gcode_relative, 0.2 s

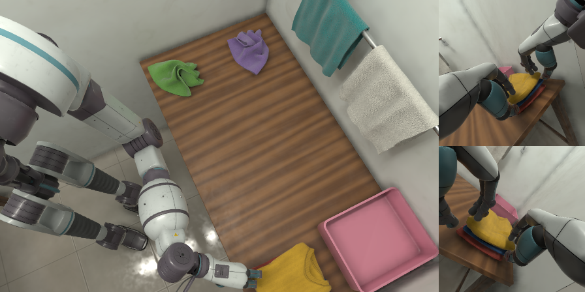R 728 -166 97, 38 18 -91, 68 61 41, 29, tips 21 33 153, 30 82 154, 6 83 155. L 628 -74 100, 42 1 -91, -88 -23 -41, 28, tips 21 -34 153, 30 -82 154, 6 -82 155. Base. Camera 535 -27 1148, -10 31 -94, 95 30 0

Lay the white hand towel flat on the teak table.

T1 G91 G1 X-2.4 Y2.9 Z11.0 A-1.5 B2.4 C-0.9 S28.7
T2 G91 G1 X-4.3 Y4.8 Z10.5 A-0.7 B3.2 C-0.9 S28.4
